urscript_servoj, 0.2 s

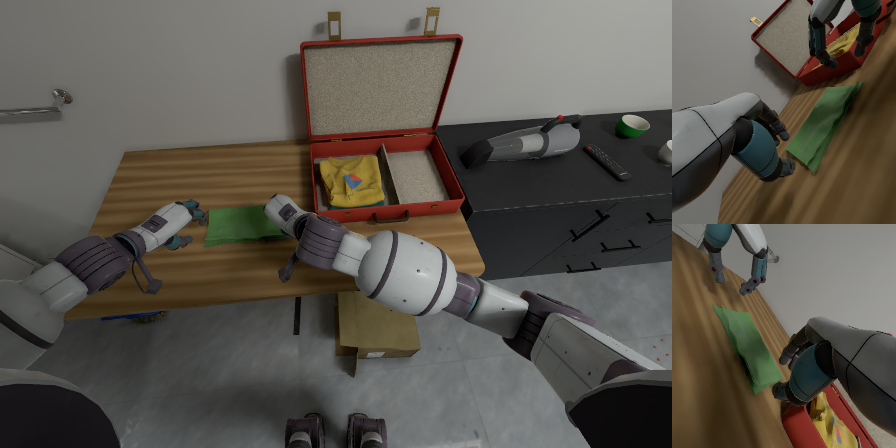R joints 38 25 -67 118 -5 -61 32, 540 131 97, 42 5 -90, 66 67 34, 35, tips 22 30 153, 30 86 154, 6 85 154. L joints -16 63 -4 123 18 -26 25, 516 379 97, 42 5 -91, -82 44 -36, 35, tips 21 -30 153, 30 -85 155, 6 -86 154. Torso joints 560. Base. Head 0 56. Camera 111 0 728, 56 0 -83, 0 -100 0
servoj([0.6584, 0.4382, -1.1610, 2.0518, -0.0792, -1.0590, 0.5644]) # right
rq_move(179) # right
set_thumb([0.022, 0.030, 0.153]) # right
set_index([0.030, 0.086, 0.154]) # right
set_middle([0.006, 0.085, 0.154]) # right
servoj([-0.2790, 1.1051, -0.0689, 2.1485, 0.3070, -0.4456, 0.4424]) # left
rq_move(180) # left
set_thumb([0.021, -0.030, 0.153]) # left
set_index([0.030, -0.085, 0.155]) # left
set_middle([0.006, -0.086, 0.154]) # left
set_torso([0.560])
set_base([0.000, 0.000, 0.0000])
set_head([0.0014, 0.9797])

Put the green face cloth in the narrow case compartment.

servoj([0.6663, 0.4375, -1.1620, 2.0528, -0.0616, -1.0671, 0.5554]) # right
set_index([0.030, 0.086, 0.155]) # right
set_middle([0.006, 0.086, 0.155]) # right
servoj([-0.2799, 1.1130, -0.0672, 2.1526, 0.3133, -0.4522, 0.4451]) # left
set_index([0.031, -0.085, 0.155]) # left
